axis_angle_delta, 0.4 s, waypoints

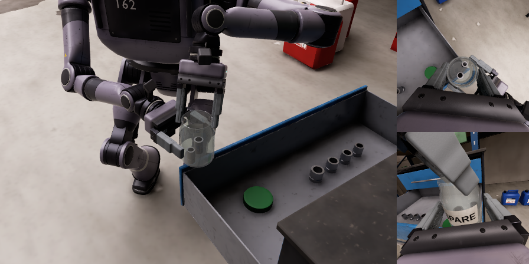R 499 237 213, 51 86 -9, 86 -51 0, 94. L 499 242 271, 50 -1 -87, -2 -100 0, 67. Camera 1099 378 742, -75 -17 -64, -22 98 0

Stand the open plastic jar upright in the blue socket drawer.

right position: -4.5 -7.3 0.7; rotation: 0.09 -0.97 -0.21 0.2
left position: 2.0 7.2 -0.8; rotation: 0.00 0.03 -1.00 1.8; gripper: 6.1
